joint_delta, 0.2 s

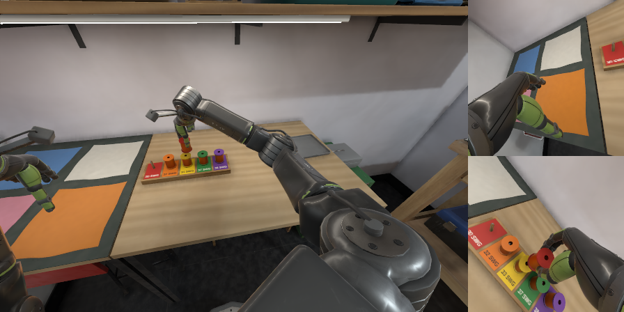R joints 71 35 -50 84 -137 88 -139, 628 -241 959, 0 0 -100, 99 -15 0, 30, tips 15 24 124, 24 70 125, 6 68 125, -10 43 56, -22 42 51. L joints 58 2 -13 96 7 -115 15, 573 139 1009, 0 0 -100, -100 0 0, 96, tips 15 12 123, 21 -106 124, 4 -106 125, -13 -107 122, -28 -104 102. Torso joints 357. Base. Head -39 40. Camera 90 -55 1335, 59 -48 -65, -63 -78 0

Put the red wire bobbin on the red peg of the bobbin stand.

R515436495445483483469485t501520494i498489497m500489496r500499500l501499501 L499500500501500500500500
